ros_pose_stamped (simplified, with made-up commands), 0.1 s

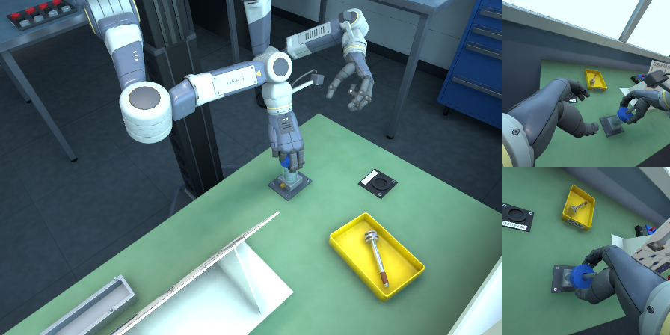R 471 -24 110, -15 9 -98, 88 -45 -18, 47, tips 14 15 124, 24 77 125, 6 76 125, -10 43 56, -22 41 51. L 471 171 188, 0 -82 -57, -100 1 0, 58, tips 15 -10 124, 24 -83 125, 7 -83 125, -10 -40 66, -21 -39 60. Base. Camera 902 -481 751, -54 41 -73, 66 75 -7
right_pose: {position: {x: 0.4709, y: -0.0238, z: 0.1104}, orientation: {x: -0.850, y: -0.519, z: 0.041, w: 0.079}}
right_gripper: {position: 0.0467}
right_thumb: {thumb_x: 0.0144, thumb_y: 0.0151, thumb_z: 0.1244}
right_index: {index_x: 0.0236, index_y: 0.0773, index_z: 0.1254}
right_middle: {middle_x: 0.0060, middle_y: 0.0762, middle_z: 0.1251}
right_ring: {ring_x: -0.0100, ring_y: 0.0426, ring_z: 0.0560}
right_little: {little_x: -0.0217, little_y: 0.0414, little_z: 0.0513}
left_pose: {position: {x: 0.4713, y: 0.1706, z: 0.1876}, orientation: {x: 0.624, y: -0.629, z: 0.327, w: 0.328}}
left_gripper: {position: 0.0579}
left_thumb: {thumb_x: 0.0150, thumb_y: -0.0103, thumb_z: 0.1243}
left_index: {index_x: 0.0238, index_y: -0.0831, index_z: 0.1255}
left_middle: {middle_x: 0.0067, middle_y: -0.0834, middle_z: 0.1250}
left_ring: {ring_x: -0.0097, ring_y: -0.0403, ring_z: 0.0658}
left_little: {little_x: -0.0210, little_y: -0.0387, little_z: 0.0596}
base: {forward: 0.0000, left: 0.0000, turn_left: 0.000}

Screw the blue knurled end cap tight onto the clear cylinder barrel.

right_pose: {position: {x: 0.4709, y: -0.0219, z: 0.1110}, orientation: {x: -0.871, y: -0.483, z: 0.042, w: 0.076}}
right_gripper: {position: 0.0321}
right_thumb: {thumb_x: 0.0197, thumb_y: 0.0498, thumb_z: 0.1145}
right_index: {index_x: 0.0216, index_y: 0.0595, index_z: 0.1217}
right_middle: {middle_x: 0.0061, middle_y: 0.0604, middle_z: 0.1203}
right_ring: {ring_x: -0.0105, ring_y: 0.0421, ring_z: 0.0564}
right_little: {little_x: -0.0210, little_y: 0.0405, little_z: 0.0521}
left_pose: {position: {x: 0.4714, y: 0.1708, z: 0.1873}, orientation: {x: 0.624, y: -0.629, z: 0.328, w: 0.329}}
left_gripper: {position: 0.0577}
left_thumb: {thumb_x: 0.0151, thumb_y: -0.0104, thumb_z: 0.1243}
left_index: {index_x: 0.0238, index_y: -0.0832, index_z: 0.1255}
left_middle: {middle_x: 0.0065, middle_y: -0.0827, middle_z: 0.1257}
left_little: {little_x: -0.0207, little_y: -0.0387, little_z: 0.0598}
base: {forward: 0.0001, left: 0.0001, turn_left: 0.000}
